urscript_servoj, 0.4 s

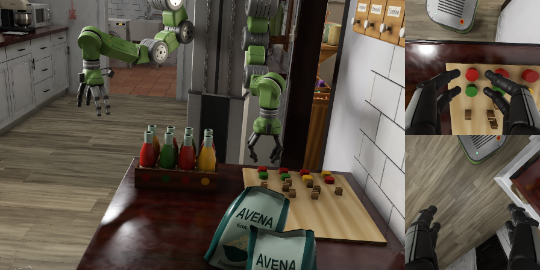R joints 24 -31 84 56 127 139 42, 419 -354 162, 0 0 -100, 49 87 0, 126, tips 18 -74 147, 18 74 147, -18 74 147, -18 -74 147. L joints 19 -28 52 78 134 129 40, 392 302 65, 0 1 -100, -26 97 1, 44, tips 19 30 147, 18 -30 147, -18 -30 147, -18 30 147. Torso joints 836. Base. Camera 1736 460 604, -91 -26 -33, -29 95 6
servoj([0.4186, -0.5456, 1.4592, 0.9786, 2.2138, 2.4216, 0.7384]) # right
rq_move(0) # right
set_thumb([0.018, -0.074, 0.147]) # right
set_index([0.018, 0.074, 0.147]) # right
set_middle([-0.018, 0.074, 0.147]) # right
set_ring([-0.018, -0.074, 0.147]) # right
servoj([0.3378, -0.4803, 0.9013, 1.3665, 2.3356, 2.2429, 0.6918]) # left
rq_move(166) # left
set_thumb([0.019, 0.030, 0.147]) # left
set_index([0.018, -0.030, 0.147]) # left
set_middle([-0.018, -0.030, 0.147]) # left
set_ring([-0.018, 0.030, 0.147]) # left
set_torso([0.836])
set_base([0.000, 0.000, 0.0000])

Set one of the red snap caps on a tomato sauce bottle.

servoj([0.4303, -0.5388, 1.4545, 0.9737, 2.2206, 2.4171, 0.7312]) # right
servoj([0.3264, -0.4870, 0.9050, 1.3735, 2.3291, 2.2473, 0.7000]) # left
set_ring([-0.018, 0.030, 0.146]) # left
set_base([0.000, 0.002, -0.0005])
